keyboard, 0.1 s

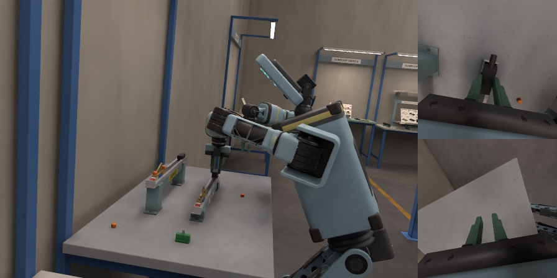R 228 351 1918, 0 100 1, 93 1 -37, 21. L 73 419 1693, -1 100 0, 99 1 -15, 24. Base. Camera 501, 2 16 99, 100 -10 0

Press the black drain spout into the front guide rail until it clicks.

L> f3 x24
